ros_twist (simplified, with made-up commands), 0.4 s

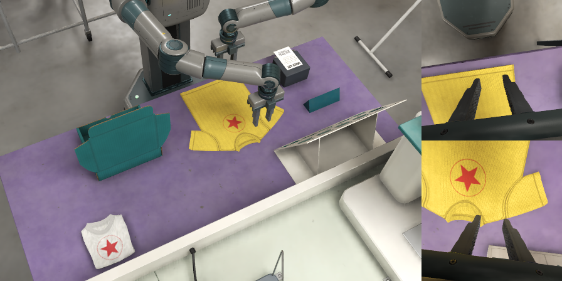R 709 59 83, 0 0 -100, 0 100 0, 46. L 412 60 82, 0 0 -100, 0 100 0, 46. Base. Camera 1621 -663 1669, -48 26 -84, 45 89 2

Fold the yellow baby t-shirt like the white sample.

right_twist: {linear: {x: 0.011, y: 0.001, z: -0.096}, angular: {x: 0.00, y: 0.00, z: 0.00}}
right_gripper: {position: 0.046}
left_twist: {linear: {x: 0.004, y: 0.002, z: -0.096}, angular: {x: 0.00, y: 0.00, z: 0.00}}
left_gripper: {position: 0.046}
cmd_vel: {linear: {x: 0.000, y: 0.000}, angular: {z: 0.000}}
